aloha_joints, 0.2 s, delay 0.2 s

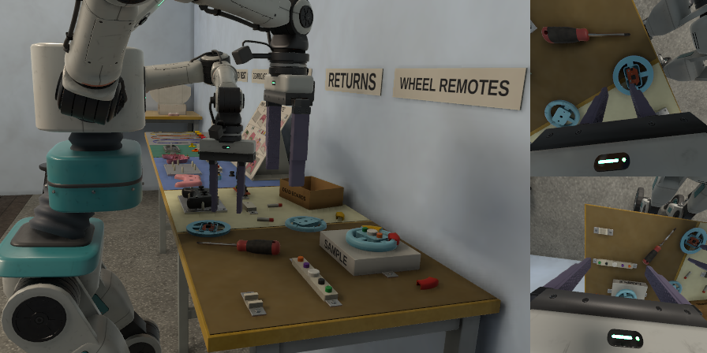R joints -16 124 24 114 -58 81 -147, 375 -343 214, 0 0 -100, 0 100 0, 128. L joints 101 6 -104 106 -83 75 -14, 336 -34 58, 0 0 -100, -93 38 0, 50. Torso joints 314. Base. Camera 122 -1105 379, 27 94 -22, 96 -27 4
[1.765, 0.111, -1.809, 1.855, -1.440, 1.312, -0.253, 0.39, -0.273, 2.172, 0.419, 1.984, -1.006, 1.422, -2.561, 1.00, 0.314, 0.000, 0.000, 0.000]

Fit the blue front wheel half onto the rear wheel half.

[1.705, 0.095, -1.793, 1.513, -1.425, 1.376, -0.898, 0.39, -0.273, 2.172, 0.419, 1.984, -1.006, 1.422, -2.561, 1.00, 0.314, 0.000, 0.000, 0.000]
